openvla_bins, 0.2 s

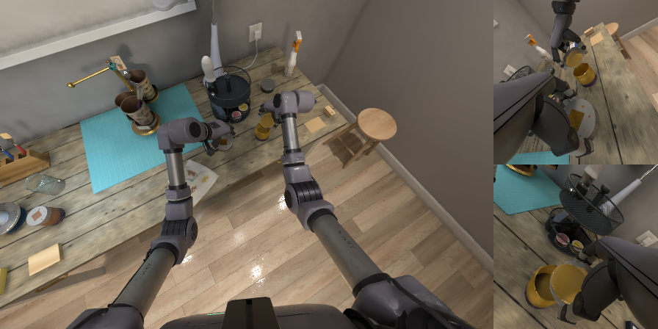R 103 -207 768, -2 37 93, -64 -72 28, 74, tips 15 4 124, 25 95 126, 5 91 125, -12 43 55, -28 40 51. L -94 -89 683, 0 36 93, -67 69 -27, 67, tips 16 -7 125, 24 -87 125, 5 -89 125, -12 -43 56, -28 -40 51. Base. Camera 754, 0 -36 -93

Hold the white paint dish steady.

128 128 128 128 128 128 158 128 128 128 128 128 128 128 128 128 128 128 128 128 128 128 128 128 128 128 128 128 136 128 129 128 128 128 128 128 128 128 128 128 128 128 128 128 128 128 128
